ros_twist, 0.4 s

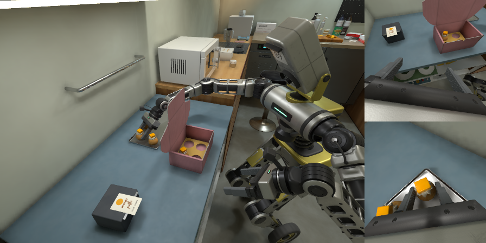R 714 -279 27, 68 24 -69, 34 -94 1, 49. L 428 220 175, 55 -59 -59, -81 -54 -22, 110. Base. Camera 674 509 651, -20 -79 -58, -97 26 -2

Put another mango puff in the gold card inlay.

right_twist: {linear: {x: -0.001, y: 0.001, z: 0.149}, angular: {x: 0.00, y: 0.00, z: 0.00}}
right_gripper: {position: 0.049}
left_twist: {linear: {x: 0.000, y: 0.000, z: 0.000}, angular: {x: 0.00, y: 0.00, z: 0.00}}
left_gripper: {position: 0.110}
cmd_vel: {linear: {x: 0.000, y: 0.000}, angular: {z: 0.000}}
